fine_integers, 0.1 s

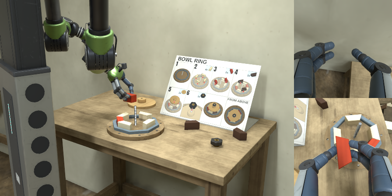R 348 62 126, 20 -64 -74, -94 -34 5, 21, tips 0 -19 145, 12 20 146, -12 20 146. L 481 619 262, 74 35 -57, 42 -91 0, 36, tips 0 27 145, 12 -26 146, -12 -26 146. Base. Camera -436 -1231 600, 54 79 -31, 83 -56 0
34808,6191,12603,21198,-14561,7818,2101,0,-1854,14464,1152,1961,14623,-1151,1952,14617,48134,61921,26190,-25553,-5693,-13374,3608,0,2716,14519,1151,-2597,14609,-1151,-2605,14614,0,0,0

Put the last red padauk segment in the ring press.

36980,422,12039,16601,-18451,6080,603,0,-682,14042,1152,1030,14285,-1152,1015,14270,48138,61912,26188,-25550,-5691,-13375,3600,0,2706,14513,1151,-2534,14605,-1152,-2614,14608,2,11,2
